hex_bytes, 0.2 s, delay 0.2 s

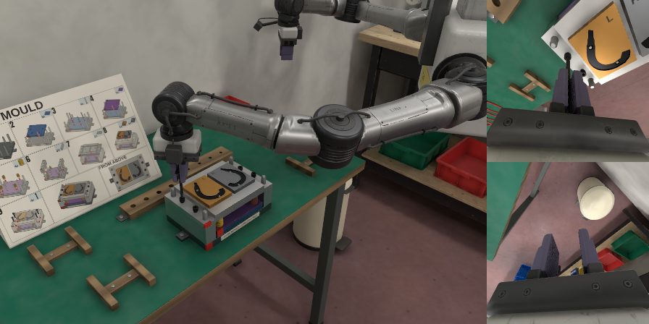R 151 566 1499, 0 100 0, -3 0 100, 31. L -138 592 826, 0 100 -2, 100 0 -9, 6. Base. Camera 754, 0 56 83, 100 -1 0

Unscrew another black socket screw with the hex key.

800800800800800800AC47FB7FD800815802D7EFFB800800800
